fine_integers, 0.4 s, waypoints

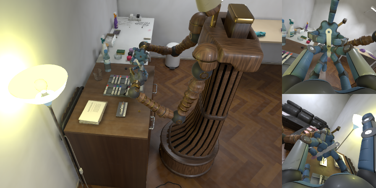R 521 4 1146, 0 100 0, 97 0 -26, 21, tips 0 -20 163, 131 0 169, 0 20 162, -131 0 169. L 504 10 1107, -3 -100 2, -35 3 94, 20, tips 0 20 178, 20 -1 178, 1 -19 178, -19 1 178. Base. Camera 311 1361 2062, 10 -74 -67, -99 -14 0
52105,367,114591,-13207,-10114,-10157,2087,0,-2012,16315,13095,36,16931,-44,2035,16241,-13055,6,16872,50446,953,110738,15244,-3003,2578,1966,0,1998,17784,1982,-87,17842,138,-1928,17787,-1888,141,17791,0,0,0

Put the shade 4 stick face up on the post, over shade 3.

52076,26,114625,-13151,-10152,-10087,3487,0,-2734,16318,14488,35,15836,-44,2792,16259,-14495,6,15841,50447,940,110738,15241,-3004,2579,427,0,1586,17558,1186,484,17444,-325,-1313,17482,-1285,-309,17491,-12,-5,3
